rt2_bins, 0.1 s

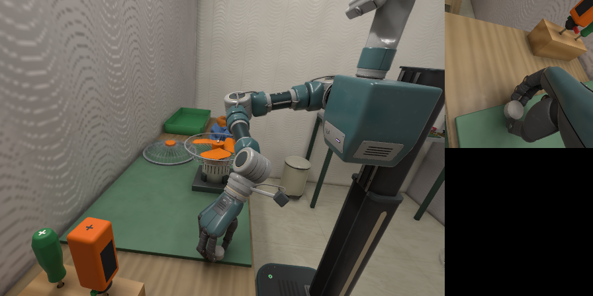R 416 262 28, 0 1 -100, 69 72 0, 26, tips 15 26 125, 24 67 126, 6 67 125, -10 40 66, -21 39 59. Base. Camera 420 621 464, 2 -91 -42, -99 -6 8

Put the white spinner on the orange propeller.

0 128 126 136 128 128 128 193 129 131 127 128 127 127 128 126 127 128 128 128 128 128 128 128 128 128
